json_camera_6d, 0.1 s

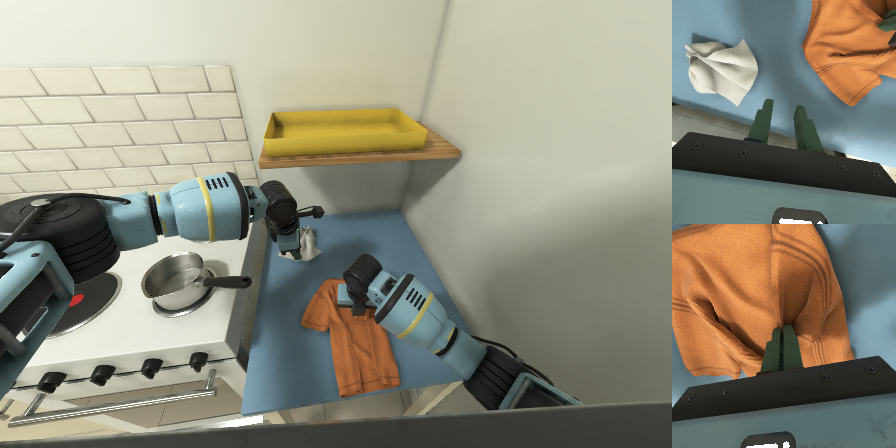R 59 260 666, -1 70 72, 100 4 -2, 2. L -112 78 652, 8 61 79, 13 78 -62, 28. Base. Head -3 40. Camera 1448, 0 -76 -64
{"right": {"position": [0.059, 0.260, 0.666], "rotation": [0.040, -0.715, 0.698, 0.999, 0.037, -0.019], "gripper": 0.002}, "left": {"position": [-0.112, 0.078, 0.652], "rotation": [0.989, -0.149, 0.014, 0.125, 0.778, -0.616], "gripper": 0.028}, "base": [0.000, 0.000, 0.000], "head": [-0.048, 0.700]}

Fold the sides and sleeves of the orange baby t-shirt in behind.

{"right": {"position": [0.059, 0.258, 0.665], "rotation": [0.044, -0.714, 0.698, 0.999, 0.040, -0.022], "gripper": 0.001}, "left": {"position": [-0.112, 0.078, 0.653], "rotation": [0.989, -0.149, 0.014, 0.125, 0.778, -0.616], "gripper": 0.028}, "base": [0.000, 0.000, 0.000], "head": [-0.047, 0.700]}
